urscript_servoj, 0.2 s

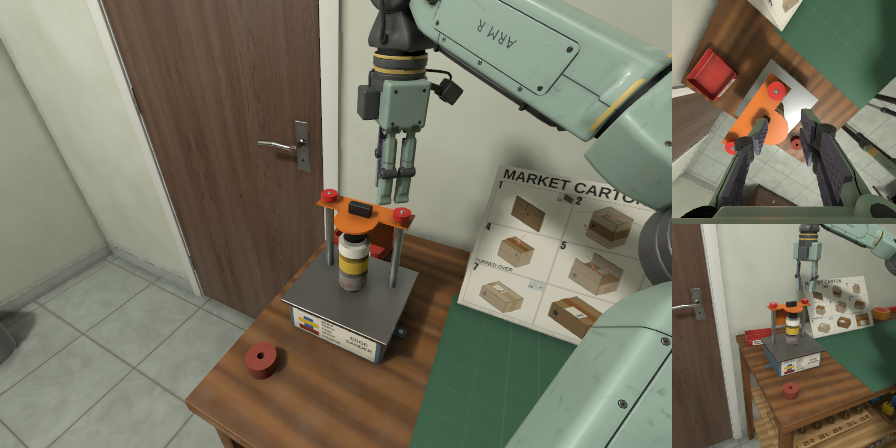R joints 38 122 -67 88 -56 111 120, 659 119 318, -1 0 -100, -84 -54 0, 42. Torso joints 618. Base. Head 22 35. Camera 237 33 544, 76 30 -58, 37 -93 0
servoj([0.6696, 2.1303, -1.1726, 1.5288, -0.9819, 1.9323, 2.0901])
rq_move(167)
set_torso([0.618])
set_base([0.000, 0.000, 0.0000])
set_head([0.3792, 0.6178])

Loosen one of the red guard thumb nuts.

servoj([0.6885, 2.1654, -1.2318, 1.4919, -0.9678, 1.8999, 2.4887])
set_base([0.000, 0.000, -0.0001])
set_head([0.3769, 0.6184])
